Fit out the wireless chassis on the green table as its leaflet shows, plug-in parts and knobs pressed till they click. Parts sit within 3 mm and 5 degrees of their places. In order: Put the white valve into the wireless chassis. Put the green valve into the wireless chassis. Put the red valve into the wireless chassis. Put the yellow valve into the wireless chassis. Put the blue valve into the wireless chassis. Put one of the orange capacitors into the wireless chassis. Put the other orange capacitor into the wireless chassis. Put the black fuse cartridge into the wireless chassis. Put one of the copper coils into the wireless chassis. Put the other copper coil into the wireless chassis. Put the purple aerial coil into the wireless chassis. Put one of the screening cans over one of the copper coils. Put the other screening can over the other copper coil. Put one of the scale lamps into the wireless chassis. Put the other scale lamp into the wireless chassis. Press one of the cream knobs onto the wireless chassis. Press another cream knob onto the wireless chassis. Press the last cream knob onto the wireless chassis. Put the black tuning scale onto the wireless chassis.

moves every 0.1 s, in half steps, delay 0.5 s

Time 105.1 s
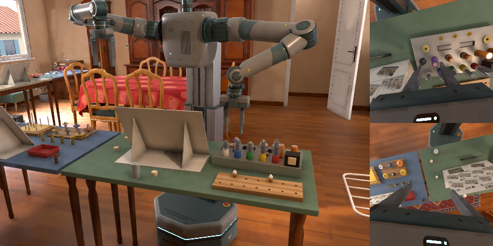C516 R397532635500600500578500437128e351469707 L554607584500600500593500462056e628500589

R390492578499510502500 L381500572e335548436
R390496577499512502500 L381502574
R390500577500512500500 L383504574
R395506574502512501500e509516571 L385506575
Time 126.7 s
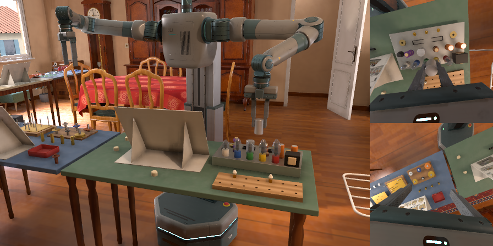C516 R343535672500600500564500423128e348481755 L581594563500600500593500462036e643495609

hold
L501500502
hold
hold
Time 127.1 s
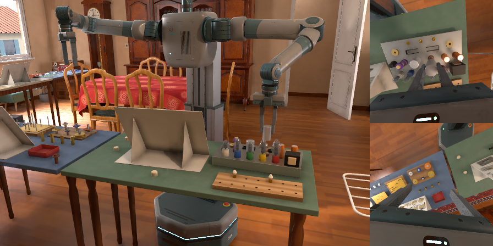C516 R343535672500600500564500423128e348481755 L590604568500600500593500462036e647495616

hold
hold
hold
L497498503
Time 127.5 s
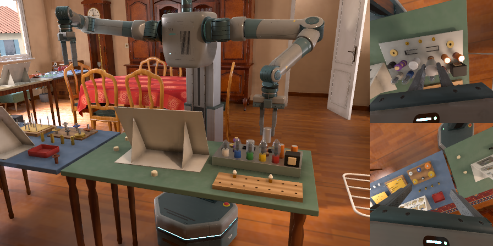C516 R343535672500600500564500423128e348481755 L590606568500600500593500462036e647495615

hold
hold
hold
hold
L501512504
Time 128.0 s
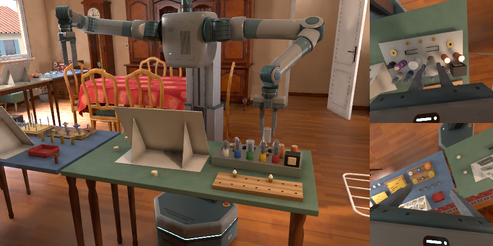C516 R343535671500600500564500423128e348481755 L590606568500600500593500462036e647495615

L501528504
L501552504
L499564504
L499558502
L499540502
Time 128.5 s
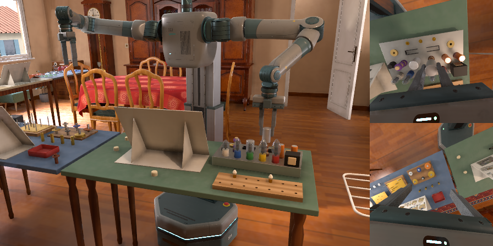C516 R343535672500600500564500423128e348481755 L590606568500600500593500462036e647495615

hold
L501506502
hold
hold
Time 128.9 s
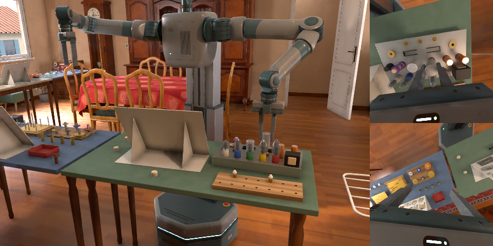C516 R343535672500600500564500423128e348481755 L590613569500600500593500462036e644496610

hold
hold
L501500502
L501504502
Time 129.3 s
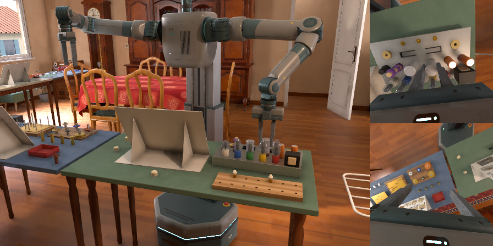C516 R343535671500600500564500423128e348481755 L589619569500600500593500462036e642496607

L501510502
L501516502
L499518502
L499516502
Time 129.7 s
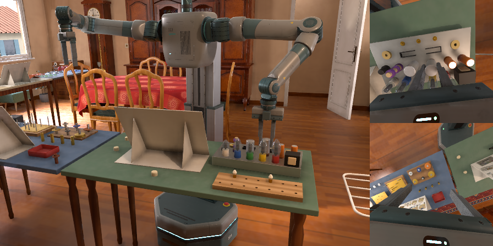C516 R343535672500600500564500423128e348481755 L590619569500600500593500462036e642496607

L499510502
hold
L501500502
hold
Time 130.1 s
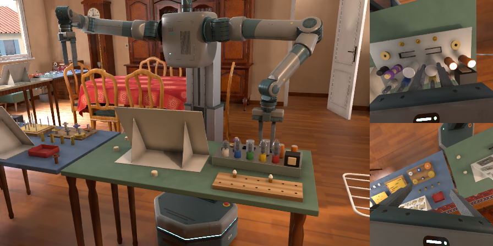C516 R343535672500600500564500423128e348481755 L590621569500600500593500462036e641496606

hold
L501498502500500500514
L501498502500500500511
hold
hold
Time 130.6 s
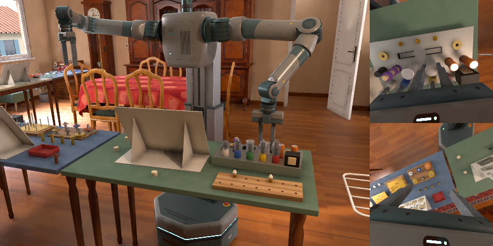C516 R343535672500600500564500423128e348481755 L590623569500600500593500462036e640497604

hold
L500494500
L499474502
L500448500
L500416494
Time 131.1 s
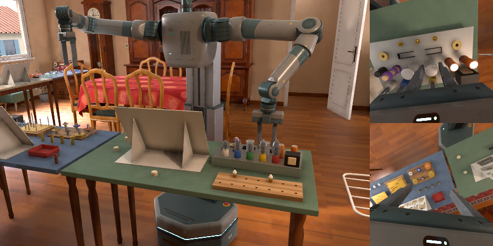C516 R343535672500600500564500423128e348481755 L590623569500600500593500462047e640497604

L497396482
L495396459500498500500
L491412437
L486446411
L482476391500496500500
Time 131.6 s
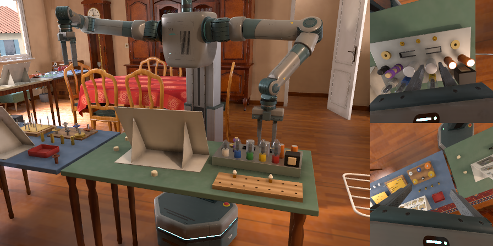C516 R343535671500600500564500423128e348481755 L590618569500600500593500462047e642496607

L483508380
L483530379500496500500
L483548385500496500500
L484560389498496499500
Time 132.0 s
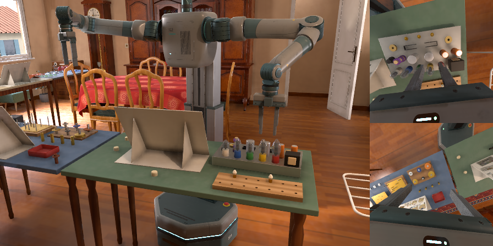C516 R343535672500600500564500423128e348481755 L589601561500600500593500463047e645494612

L484572396498496499500
L486580404e409532413
L490580426e417530428
L494574448496498499500
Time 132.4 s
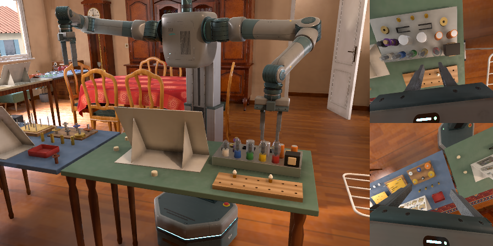C516 R343535671500600500564500423128e348481755 L586603541500600501594501465047e637496600

L499554475
L500534492
L502516501
hold
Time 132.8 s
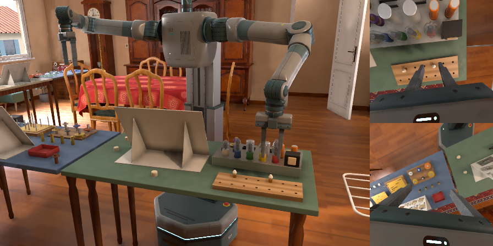C516 R343535672500600500564500423128e349481756 L583616523500600502594501467047e623500584

hold
hold
hold
L499520502
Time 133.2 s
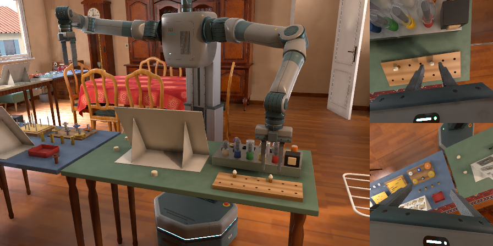C516 R343535671500600500564500423128e349481756 L582625518500600501595500468047e615504577

L501542502
L501554502
L500550500
L500532500
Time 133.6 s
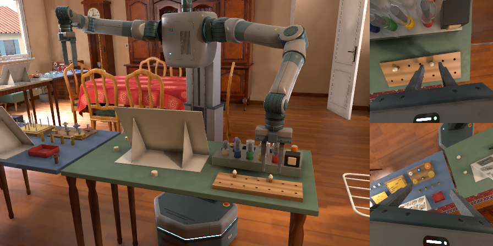C516 R343535672500600500564500423128e349481756 L582625518500600500595500468047e614505577

hold
hold
hold
hold
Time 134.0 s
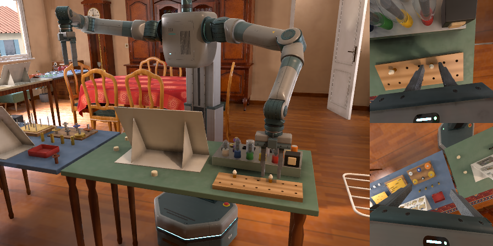C516 R343535672500600500564500423128e349481756 L582632518500600500595500468047e612508576

hold
L501498502500500500460
L501498502500500500460
L501498502500500500460
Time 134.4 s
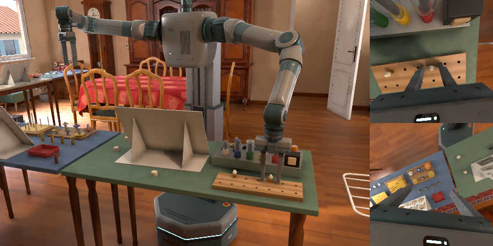C516 R343535672500600500564500423128e349481756 L582635518500600500595500467047e610510575

L499498502500500500484
hold
L499498502
L499482502
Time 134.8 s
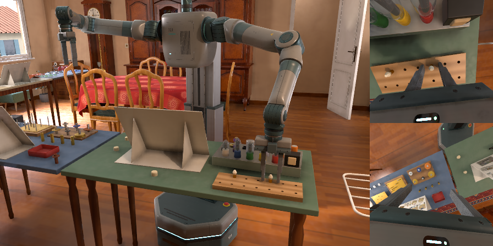C516 R343535672500600500564500423128e349481756 L582635518500600500595500467030e610510575

L501456502
L504422507
L510394517
L521380535
L535382558500502500500
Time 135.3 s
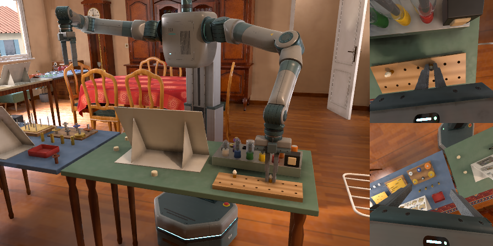C516 R343535672500600500564500423128e349481756 L582635518500600500595500467015e610510575

L548394578
L558408594502504501500
L564424602
L568438609502504501500e583484616
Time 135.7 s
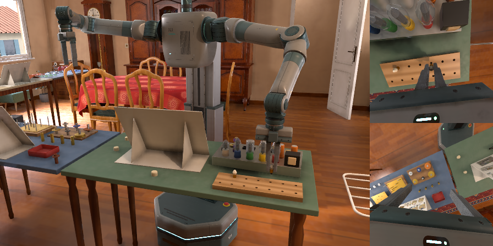C516 R343535671500600500564500423128e349481756 L583622519500600500595500467015e616505578

L571452614e576488620
L574468619502504501500e570492624
L573488621e559492619
L573514621502504501500e549490612
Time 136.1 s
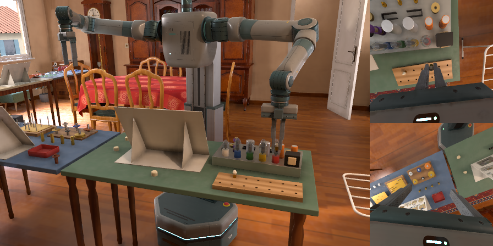C516 R343535672500600500564500423128e349481756 L591605532500600499594500466015e632497593

L566542609e535488587
L557574591e522494554
L543596569500502500500e506502514
Re499504498 L527604543e493510479
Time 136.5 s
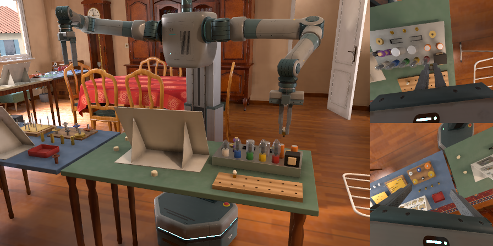C516 R343535672500600500564500423128e348481755 L603597551500600499593500464015e646494613

L514590523e487512465
L506562508
L503534505
L501512504500500500500
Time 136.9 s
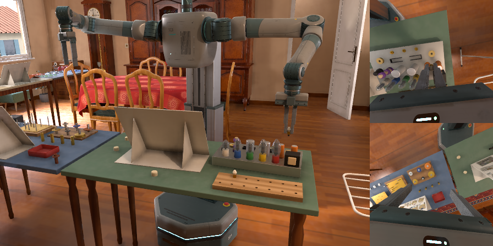C516 R343535672500600500564500423128e348481755 L614605569500600500593500463015e653493629

hold
hold
hold
hold
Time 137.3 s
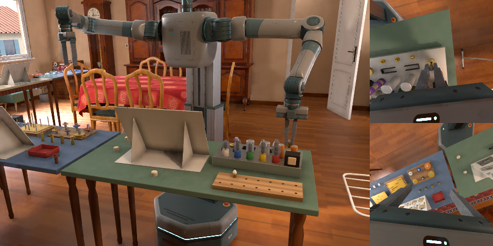C516 R343535671500600500564500423128e348481755 L617620572500600500593500462015e651494626

L500506500
L499514502e492498479
L501520502e489494472
L501524502e487494467
L500526500e485496465
